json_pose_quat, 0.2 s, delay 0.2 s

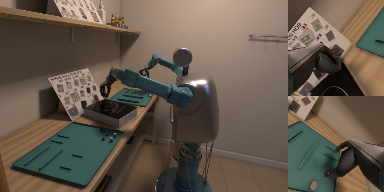R 502 -318 173, 0 0 -100, 99 -17 0, 44, tips 18 1 124, 24 84 125, 5 34 76. L 680 63 96, 0 0 -100, -97 23 0, 7, tips 15 -36 124, 24 -57 125, 6 -58 126. Base. Camera 57 1163 529, 26 -91 -32, -95 -30 6
{"right": {"position": [0.502, -0.318, 0.173], "rotation": [0.002, 0.765, 0.644, 0.000], "gripper": 0.044, "thumb": [0.018, 0.001, 0.124], "index": [0.024, 0.084, 0.125], "middle": [0.005, 0.034, 0.076]}, "left": {"position": [0.680, 0.063, 0.096], "rotation": [0.000, -0.619, 0.786, 0.000], "gripper": 0.007, "thumb": [0.015, -0.036, 0.124], "index": [0.024, -0.057, 0.125], "middle": [0.006, -0.058, 0.126]}, "base": [0.000, 0.000, 0.000]}

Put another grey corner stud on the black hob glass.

{"right": {"gripper": 0.043, "thumb": [0.018, 0.000, 0.124]}, "left": {"position": [0.679, 0.062, 0.092], "gripper": 0.000, "thumb": [0.016, -0.051, 0.119], "index": [0.022, -0.051, 0.123], "middle": [0.006, -0.050, 0.122]}}
